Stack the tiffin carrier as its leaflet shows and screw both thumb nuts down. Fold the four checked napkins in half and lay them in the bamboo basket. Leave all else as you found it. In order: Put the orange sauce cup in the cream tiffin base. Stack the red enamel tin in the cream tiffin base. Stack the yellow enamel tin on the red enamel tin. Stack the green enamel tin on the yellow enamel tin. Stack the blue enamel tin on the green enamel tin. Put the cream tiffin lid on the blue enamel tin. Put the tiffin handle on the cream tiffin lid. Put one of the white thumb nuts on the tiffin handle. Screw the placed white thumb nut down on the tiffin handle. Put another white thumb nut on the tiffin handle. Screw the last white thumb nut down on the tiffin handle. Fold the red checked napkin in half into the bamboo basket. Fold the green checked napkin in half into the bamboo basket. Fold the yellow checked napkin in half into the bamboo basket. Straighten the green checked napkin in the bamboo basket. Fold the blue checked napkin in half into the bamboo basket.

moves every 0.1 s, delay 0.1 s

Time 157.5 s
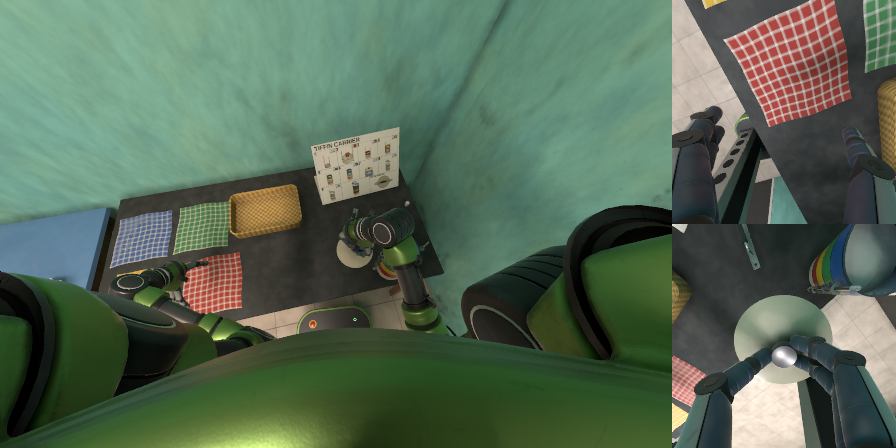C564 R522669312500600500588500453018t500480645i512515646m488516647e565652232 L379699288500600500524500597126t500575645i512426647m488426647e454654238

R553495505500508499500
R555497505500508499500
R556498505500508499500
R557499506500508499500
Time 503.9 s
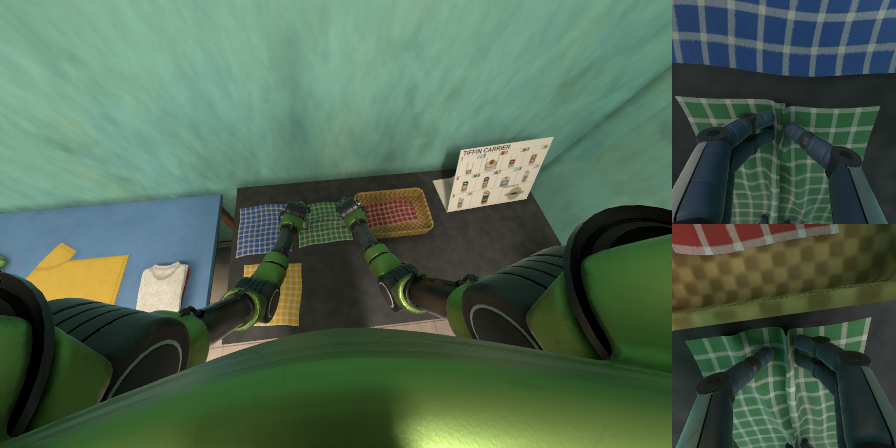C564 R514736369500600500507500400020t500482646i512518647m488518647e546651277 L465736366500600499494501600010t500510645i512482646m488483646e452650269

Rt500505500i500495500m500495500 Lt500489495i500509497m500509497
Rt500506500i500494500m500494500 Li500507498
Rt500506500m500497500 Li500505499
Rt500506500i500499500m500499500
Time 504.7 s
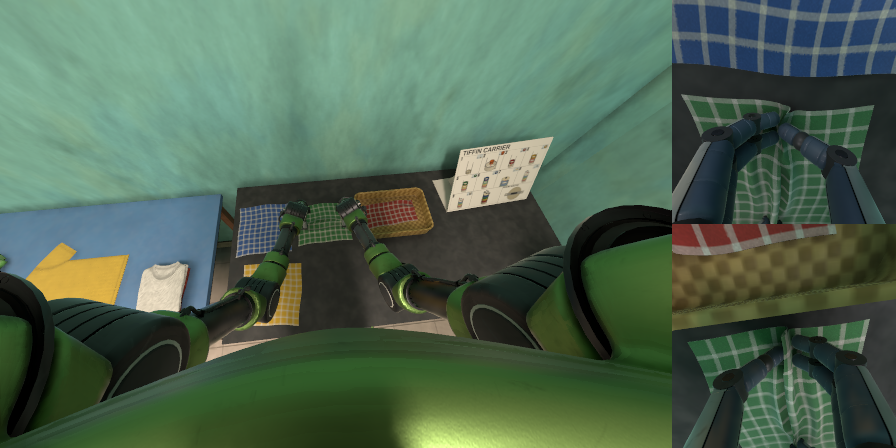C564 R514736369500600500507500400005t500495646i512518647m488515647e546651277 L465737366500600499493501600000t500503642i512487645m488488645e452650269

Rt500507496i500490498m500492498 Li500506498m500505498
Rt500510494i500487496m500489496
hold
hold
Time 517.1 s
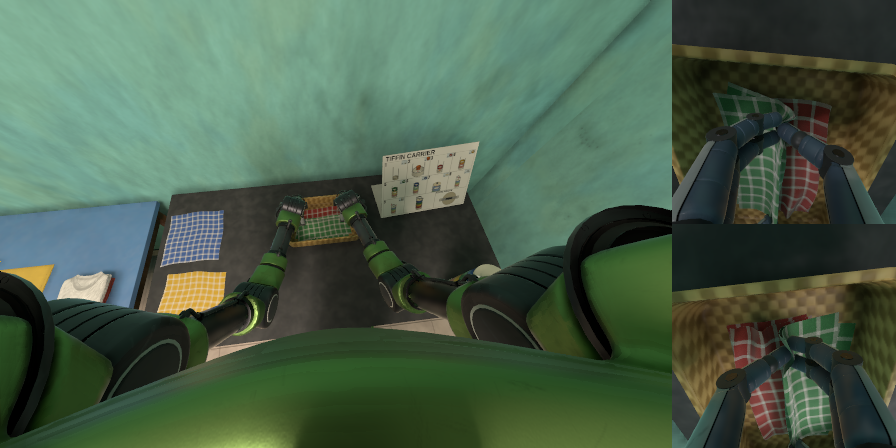C564 R511729373500600499511499401000t500499643i512512645m488512646e546650279 L463729367500600500489500599000t500502643i512489645m488489646e451650267

R498510519 L498509519
R498508516 L498508516
R498506513 L499506513
R499504510 L499504510
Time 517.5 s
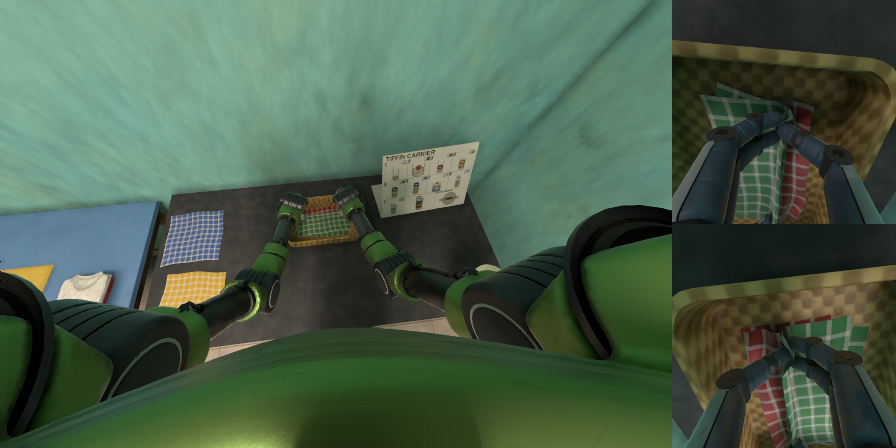C564 R510732379500600499511499401000t500499643i512512645m488512646e543647285 L462732373500600500489500599000t500502643i512489645m488489646e452648275

R499503507 L499503508
hold
hold
hold
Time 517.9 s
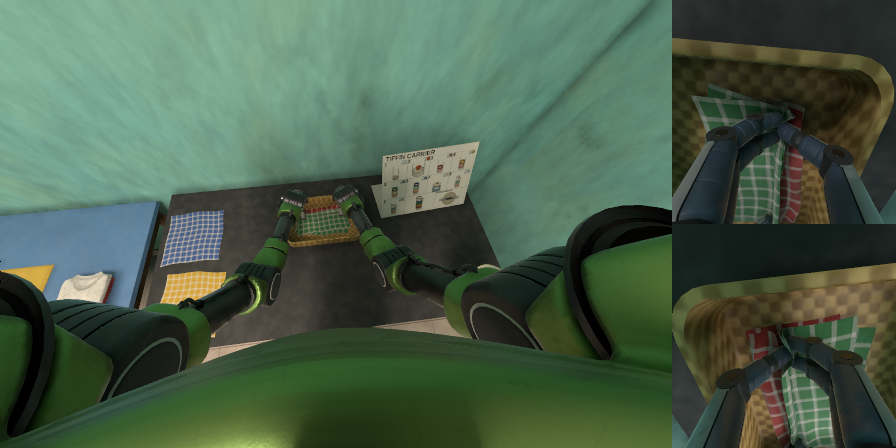C564 R510733381500600500511500401000t500499643i512512645m488512646e542646288 L462733376500600500489500599000t500502643i512489645m488489646e452647278

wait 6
Rt500505497i500494498m500494498 Lt500495497i500505498m500506497
Rt500494500i500501499m500500499 Lt500505500i500498499m500499499
Rt500482502i500508501m500508501 Lt500517502i500491501m500491500
Rt500479502i500511501m500511501 Lt500521503i500489502m500489502
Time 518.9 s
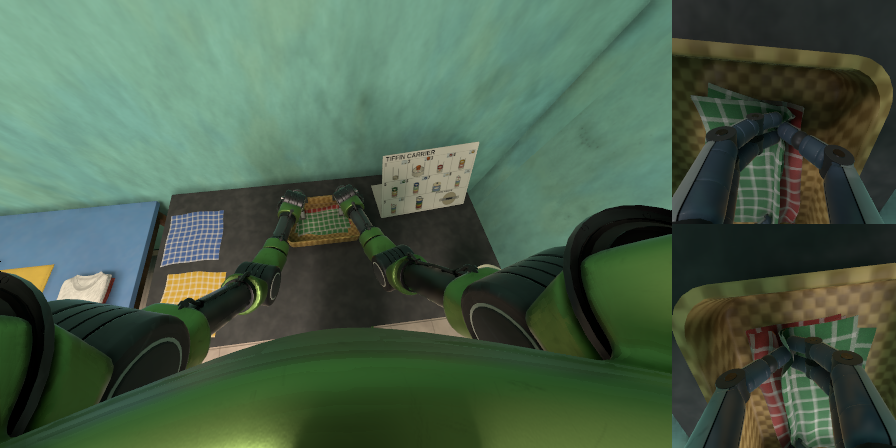C564 R510733381500600500511500401000t500497643i512512645m488511645e542646288 L462733376500600500489500599000t500504643i512489645m488489645e452647278

Rt500483502 Lm500490502
Rt500490501 Lt500508501
Rt500496500 Li500498500
Rt500499500
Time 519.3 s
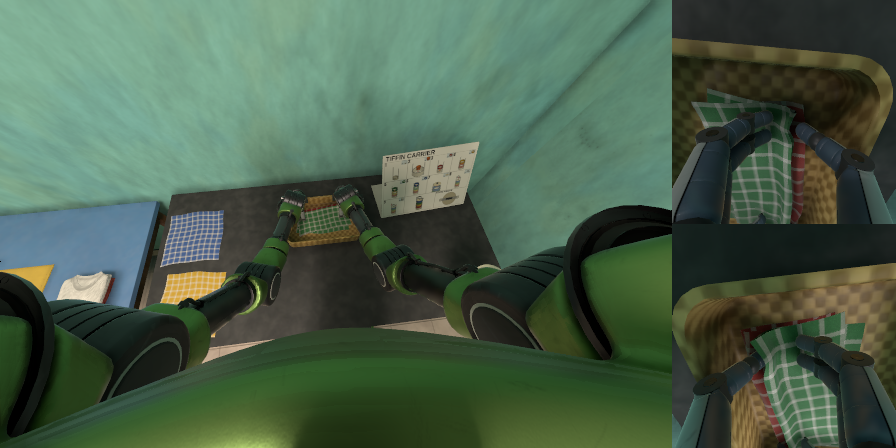C564 R510733381500600500511500401028t500477645i512522646m488522646e542646288 L462733376500600500489500599027t500523645i512479647m488479647e452647278

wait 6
R500497500 L499497499
R500495500 L499494499
R500491501 L500491500
R500488500 L500488500
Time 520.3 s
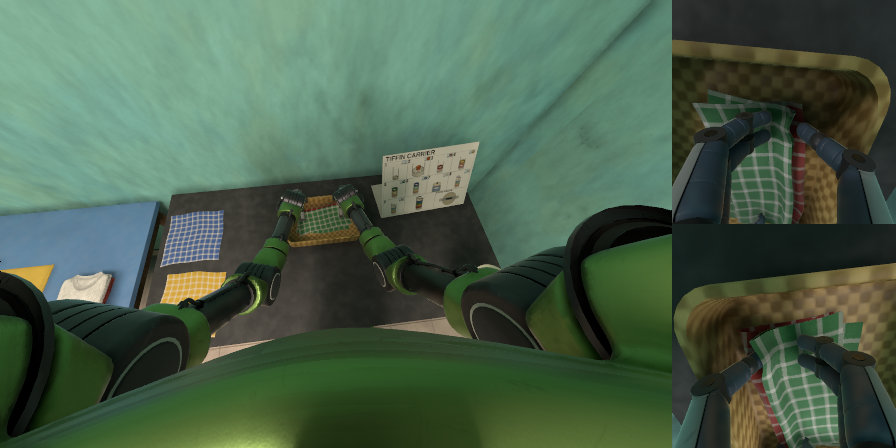C564 R510732381500600500511500401029t500477645i512522646m488522646e542646288 L462732376500600500489500599028t500523646i512478647m488478647e452647277

R501486499 L500486499
R502485497 L499484497
R503485494 L499485493
R504485490 L498486489
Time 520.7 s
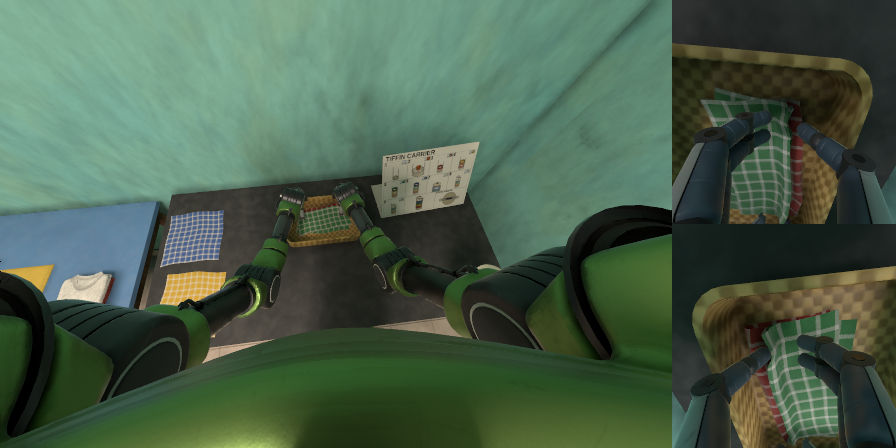C564 R510728381500600500511500401029t500477645i512522646m488522646e543647286 L462728375500600500489500599028t500523646i512478647m488478647e452648275

R504488488 L498488487
R504490488 L498490488
R503492490 L499493490
R503494492 L499494493
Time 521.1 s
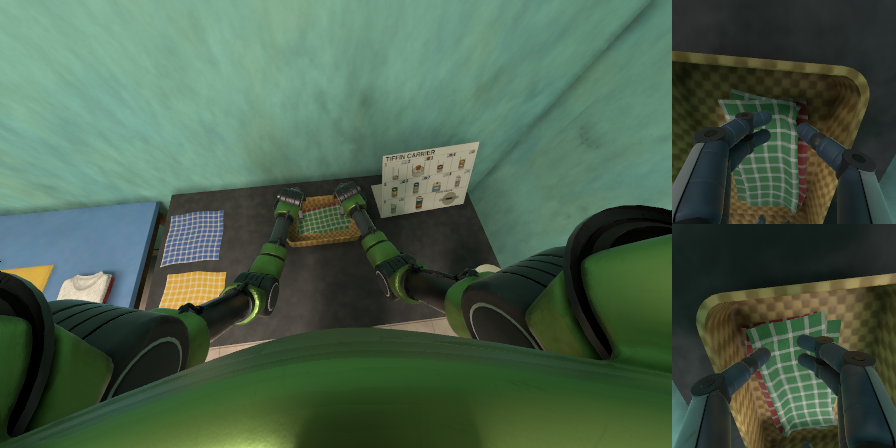C564 R512724378500600500511500401029t500477645i512522646m488522646e545649281 L461724372500600500489500599028t500523646i512478647m488478647e451650270

L500497495
hold
hold
hold
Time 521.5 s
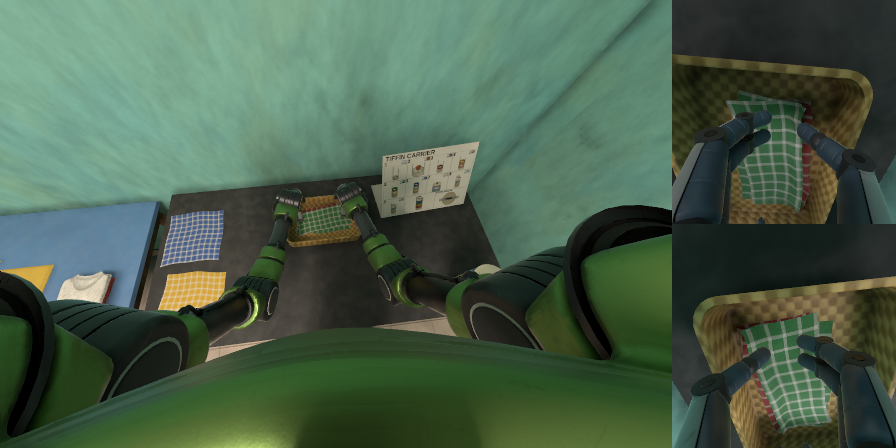C564 R512723376500600500511500401029t500477645i512522646m488522646e546650280 L461723371500600500489500599028t500523646i512478647m488478647e451650269

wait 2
Lt500499500i500501500m500501500
R501500498499500500500t500504500i500496500m500495500 L499499497498500500500t500495500i500505500m500506500
R502500496497501500500 L499500495497499500500
R504501493494501500500t500504500i500496500 L499500491494499499500t500495500i500505500m500506500
R505501491492502500500t500504500i500496500m500495500 L498501488492498499500t500499500i500501500m500502500
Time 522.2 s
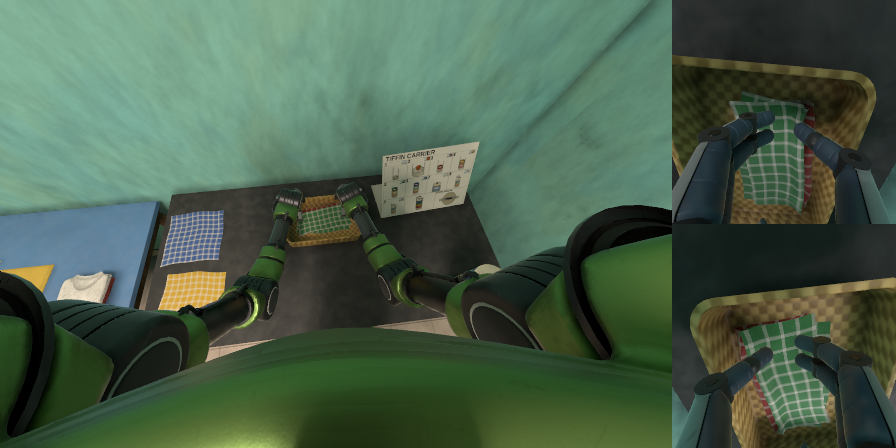C564 R513724375500600497511497401021t500480645i512519646m488518646e546650281 L461724369500600497488503599018t500518646i512483647m488484647e451650269

R507502488489502499500t500504500i500496500 L497502485489498498500t500494498i500504498m500505498
R508503487488503499500t500501500i500499500m500499500 L497503482487497498500t500498499i500502499m500502499
R509503485486503499500t500505498i500496499m500496499 L497503480486497498500t500494498i500505499m500505498
R509503485485503499500t500501500i500499500m500499500 L496503479486497498500t500491497i500507498m500507498
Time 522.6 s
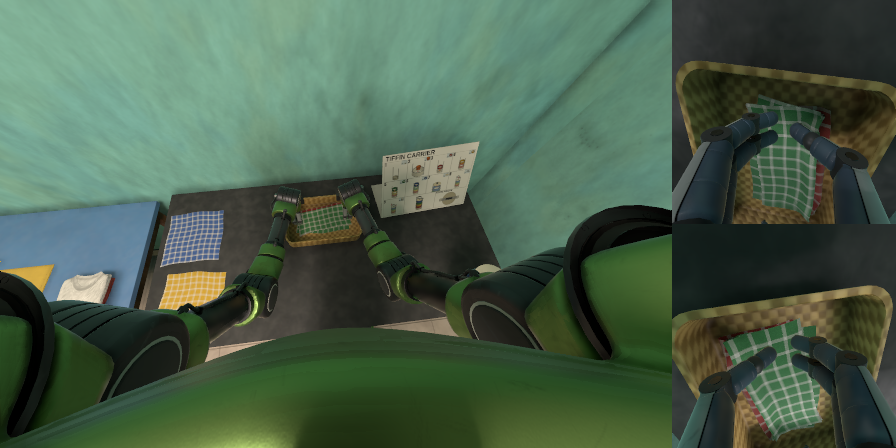C564 R515725371501599484508484402015t500484645i512516646m488515646e545649283 L460725364503599484486516598011t500514644i512486646m488487646e451649271

R509503484485503499500t500506499i500496499m500495499 L496503479486497498500t500490496i500508497m500508497
R509503484485503499500t500509497i500493498m500493498 L496504479485497498500t500503501i500498501m500498501
R509504484485503499500t500500501i500499500m500499500 L496504479485497498500t500508504m500494503
R509506485486502499500t500496502i500502501m500503501 L497506480486498498500t500508504
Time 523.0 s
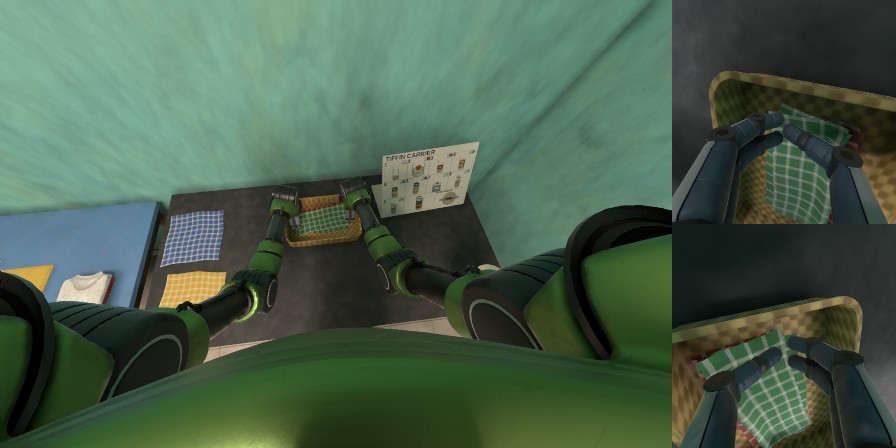C564 R518726366501595467504467406002t500491643i512510645m488509645e545647287 L459726357506595468483533593006t500512644i512489645m488489645e450648274

R507510489489502499500 L498510485489498498500
R505514492 L498514490493499499500i500499501
R502516495497501500500 L499516494m500499500
R501514497 L499515496
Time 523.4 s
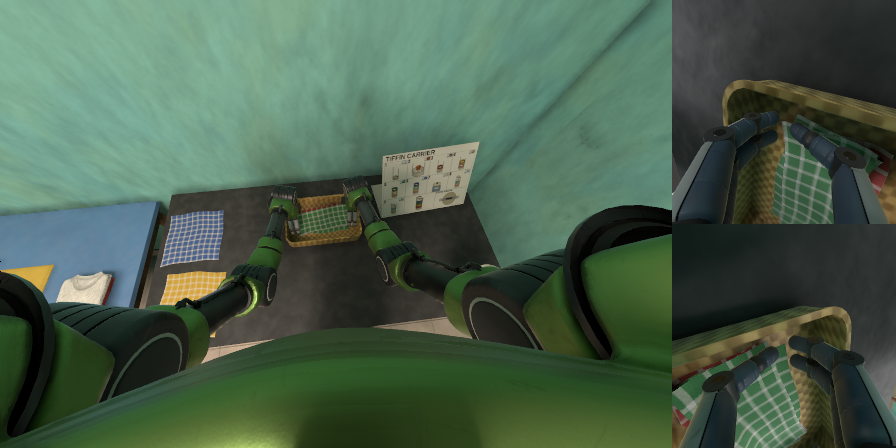C564 R520730363501591458502458409011t500485646i512514646m488513646e544645291 L458730353508591459482542589012t500515646i512486647m488486647e450647277

R500510498 L500510498
R500505499500500500500
hold
hold
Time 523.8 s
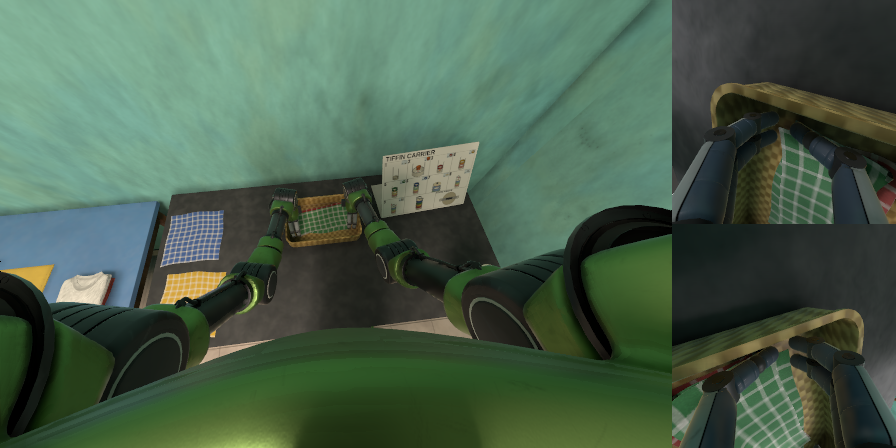C564 R520733362501591458502458409011t500485646i512514646m488513646e544645292 L458733352508591459482542589012t500515646i512486647m488486647e450647278

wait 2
R500500498 L500501499
R500501498 L501502499
L501503499
L501503499
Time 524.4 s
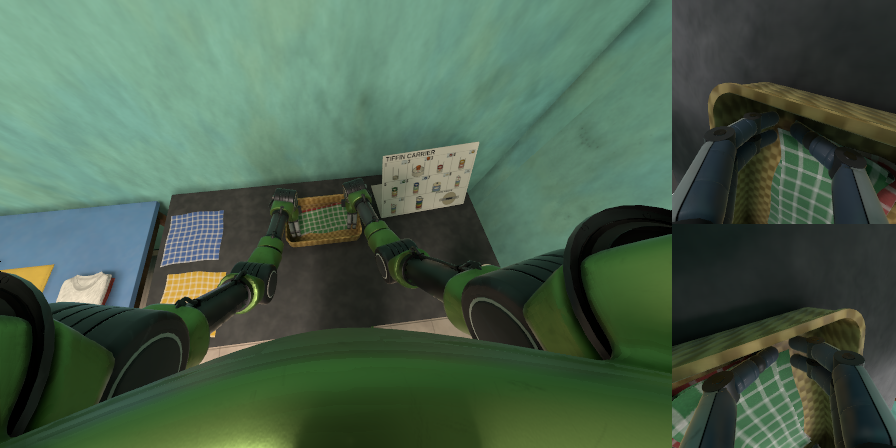C564 R520733362501591458502458409011t500485646i512514646m488513646e544645292 L458733353508591459482542589012t500515646i512486647m488486647e450646278

R501500499 L500503499
hold
hold
R500499499 Lt500503501
hold
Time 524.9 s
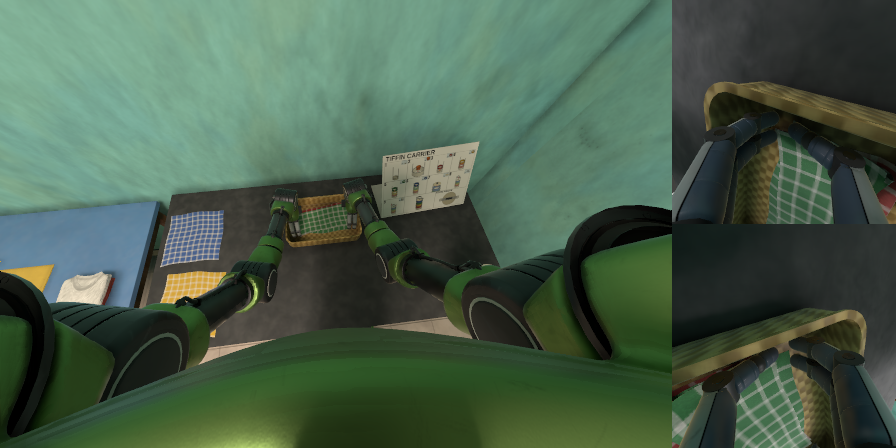C564 R520733362501591458502458409011t500485646i512514646m488513646e544645293 L458734353508591459482542589010t500513645i512486647m488486647e450646279

Lt500504501
hold
Lt500505502
hold
Lt500505502
Lt500506502
R500500498 L501501497
R500500496 L501501495
R499500495 L501501493t500507503
R499499493 L502501492
R499499493 L502501491
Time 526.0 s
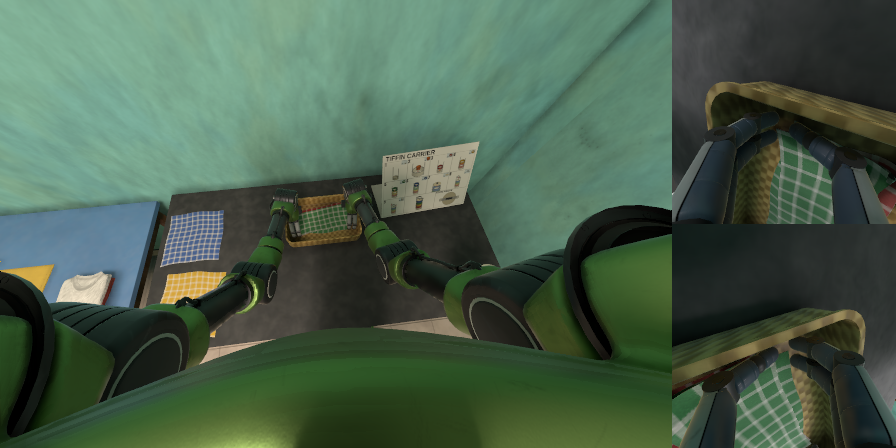C564 R520734361501591458502458409011t500485646i512514646m488513646e544645291 L458734352508591459482541589012t500515645i512486647m488486647e450647277

R500500494 L502502492
R500500496 L501502493
L500502495t500504501
L500502496
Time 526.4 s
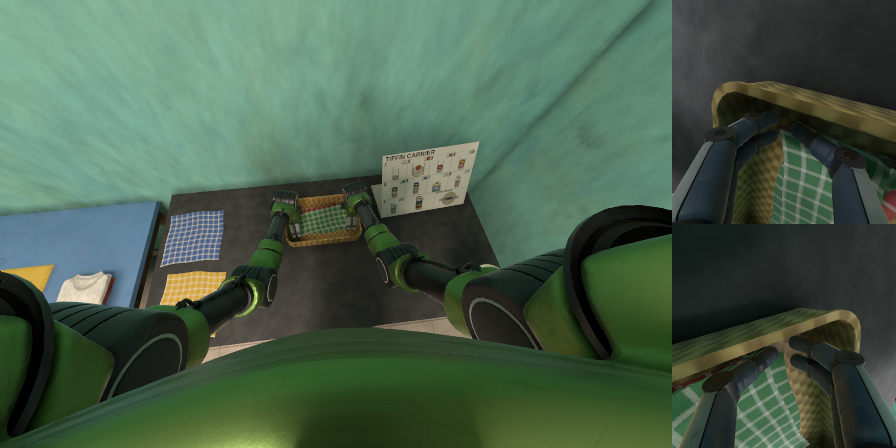C564 R520734360501591458502458409011t500485646i512514646m488513646e544646290 L459733351508591459482541589013t500516646i512486647m488486647e450647276

hold
Rt500499500
Lt500503501
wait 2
R501498500 Lt500502501
R501496501
R501495504
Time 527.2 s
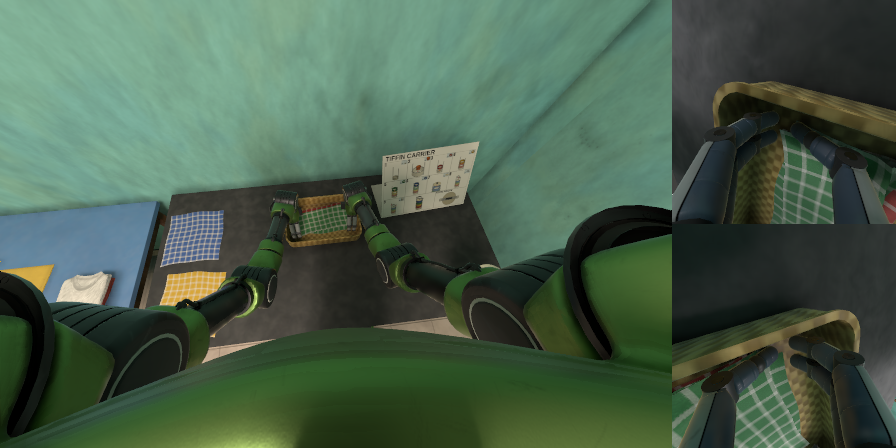C564 R520733360501591458502458409012t500485646i512514646m488513646e545646290 L459733351508591459482542589013t500516646i512486647m488486647e450647276

R501495506
R501498506
R501500505
hold
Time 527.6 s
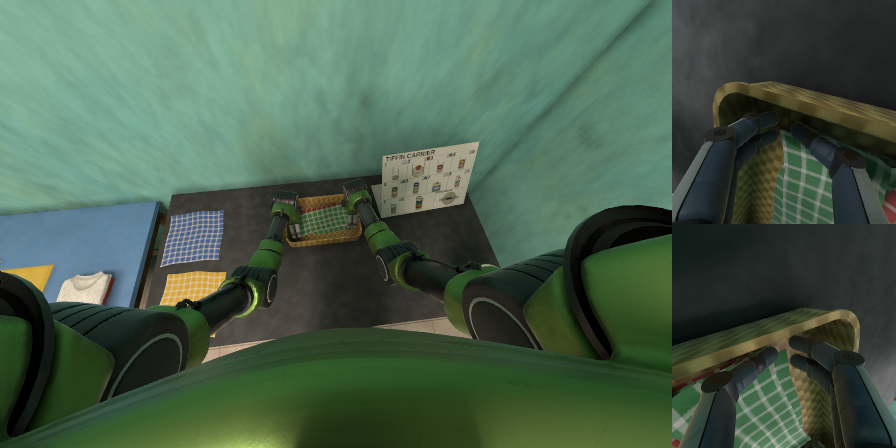C564 R520733362501591458502458409012t500485646i512514646m488513646e544645292 L459733351508591459482542589013t500516646i512486647m488486647e450647276

R500501500
Lt500502501
Lt500502500
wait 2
R500500500
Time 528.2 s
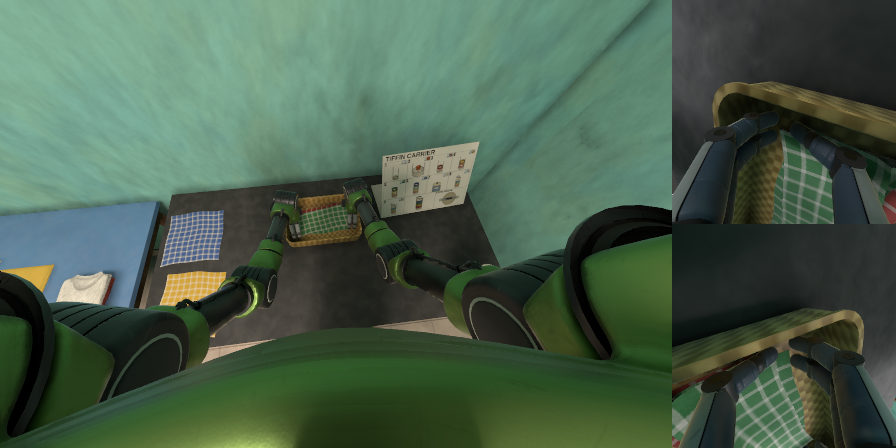C564 R520733362501591458502458409012t500485646i512514646m488513646e544645292 L459734350508591459482542589012t500515645i512486647m488486647e450648276

R500501500 Lt500502501
R500502499
hold
R500501499
hold
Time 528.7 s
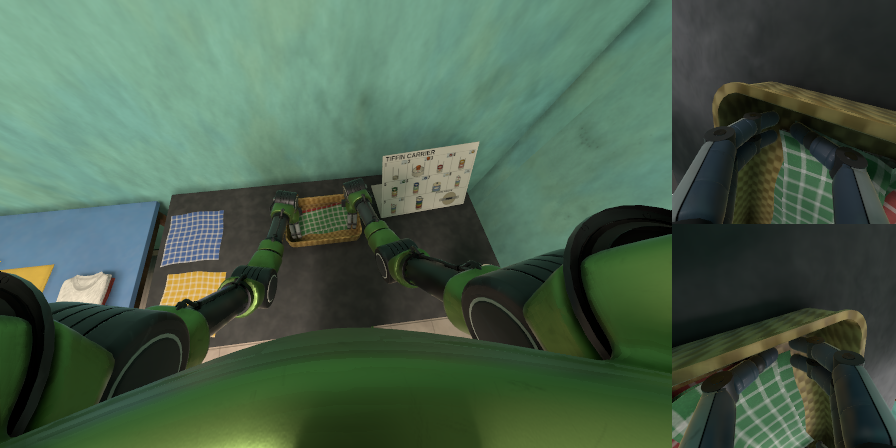C564 R520734363501591458502458409011t500485645i512514646m488513646e544645293 L459734351508591459482542589012t500515645i512486647m488486647e450648276

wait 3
R500501499
hold
hold
Rt500498501 Lt500502502
hold
hold
Rt500497501
Lt500503501
R500500497
R500501496t500496501
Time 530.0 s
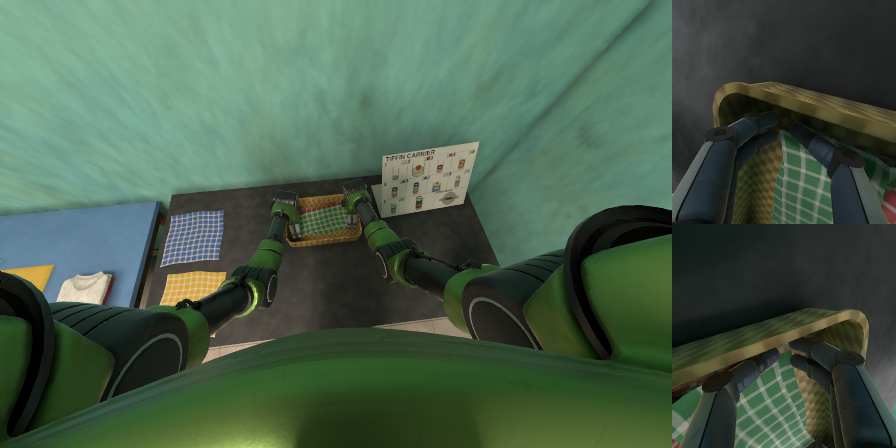C564 R520734363501591458502458409011t500486645i512514646m488513646e544644293 L459733351508591459482542589011t500515646i512486647m488486647e450647276

R500501494 Lt500503500
R500501493t500496501
R500501492t500497502
R500501492t500497502 Lt500503501
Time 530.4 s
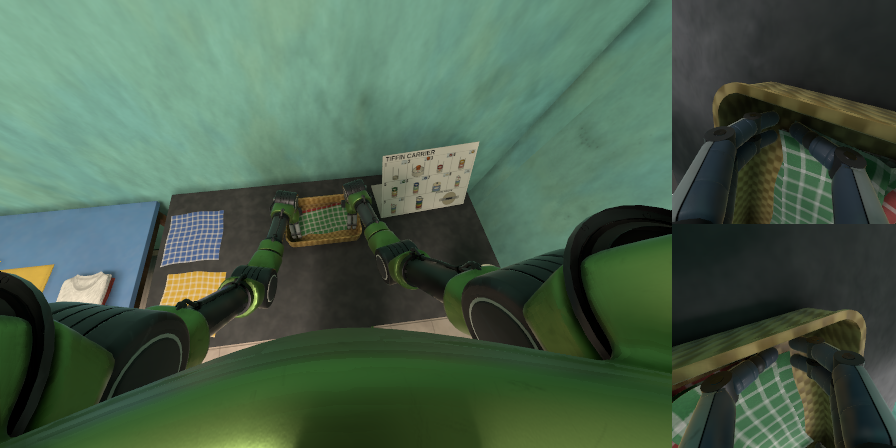C564 R520734361501591458502458409012t500485645i512514646m488513646e544645291 L459734351508591459482542589012t500515645i512486647m488486647e450647276

R501501492
R501501492
Lt500503501
R500502496
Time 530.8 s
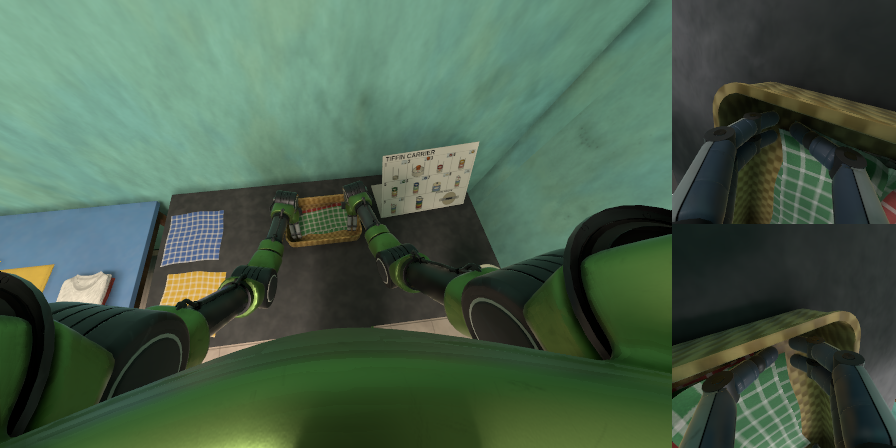C564 R520733360501591458502458409012t500485646i512514646m488513646e545646289 L459734351508591459482542589012t500515645i512486647m488486647e450648276

hold
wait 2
R500501496
R500501495
R500501494
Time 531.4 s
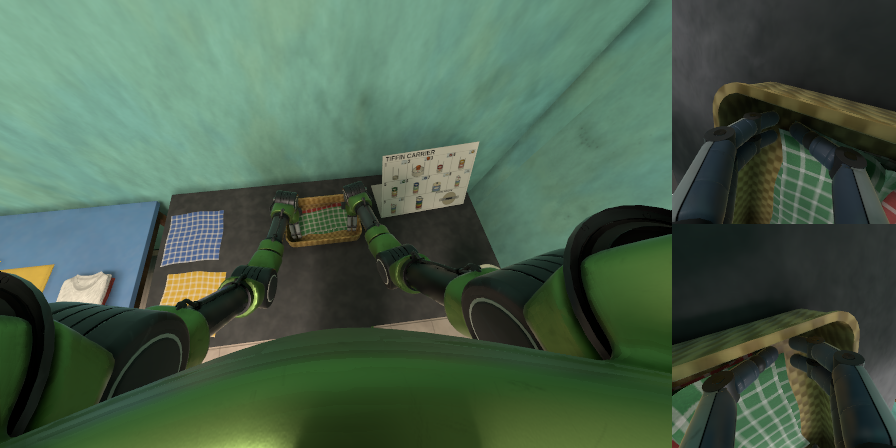C564 R520733359501591458502458409012t500485646i512514646m488513646e545646289 L459734351508591459482542589012t500515645i512486647m488486647e450647276

R500501493 Lt500504501
R499501491
R499501490t500497500
R499501491
